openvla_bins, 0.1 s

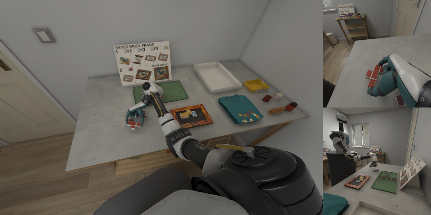R -158 92 712, -10 98 18, -99 -11 8, 49, tips 15 3 125, 15 90 125, 6 45 62, -10 42 56, -22 42 51. Base. Camera 663, 1 -64 -77

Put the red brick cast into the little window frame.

128 128 128 128 128 128 89 128 128 128 128 128 128 128 128 128 128 128 128 128 128 128 130 136 124
